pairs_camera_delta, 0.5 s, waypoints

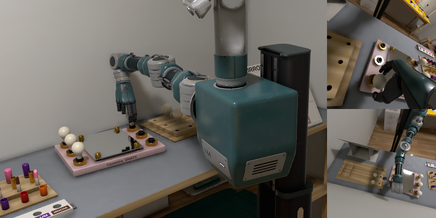R -135 24 1757, 1 84 54, 22 52 -82, 58, tips 15 10 125, 24 83 125, 7 83 125, -10 40 66, -22 39 59. Base. Camera 677, -7 -94 -32

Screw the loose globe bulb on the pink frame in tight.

position x=+1 y=+0 z=+0 rotation rx=+0.1 ry=+0.1 rz=+0.0 grip=-10 thumb thumb_x=+0 thumb_y=+5 thumb_z=+0 index index_x=+0 index_y=-6 index_z=+0 middle middle_x=+0 middle_y=-5 middle_z=+0 ring ring_x=+0 ring_y=+0 ring_z=+0 little little_x=+0 little_y=+0 little_z=+0 | base forward=+0 left=+0 turn_left=+0.0
